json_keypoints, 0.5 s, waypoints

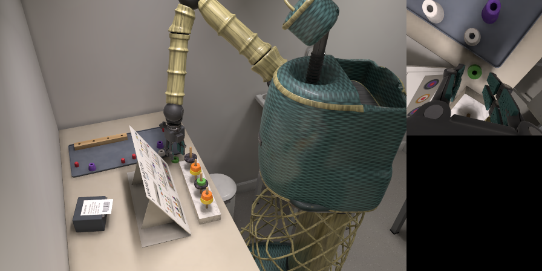R 537 -233 938, 0 0 -100, -82 -57 0, 50. Base. Camera 453 1080 2058, -3 -79 -61, -100 3 1
{"arm": {"points": [537.1, -233.5, 1058.0, 565.9, -213.3, 938.1, 508.3, -253.3, 938.0]}, "base": [0.0, 0.0, 0.000]}

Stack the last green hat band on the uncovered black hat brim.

{"arm": {"points": [538.3, -232.7, 1023.1, 567.0, -212.5, 903.1, 509.5, -252.6, 903.0]}, "base": [-0.1, 0.0, 0.000]}
